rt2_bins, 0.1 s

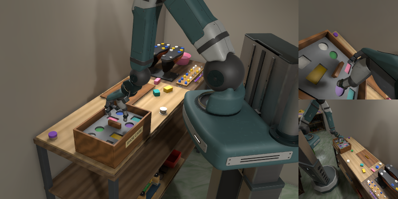R 341 -291 137, -7 -1 -100, 73 -68 -4, 44, tips 15 7 125, 15 87 125, 7 43 73. Base. Camera 419 673 774, -18 -85 -50, -98 19 4

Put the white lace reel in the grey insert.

0 115 118 133 127 127 115 139 128 128 128 128 128 128 128 128 128 128 128 128
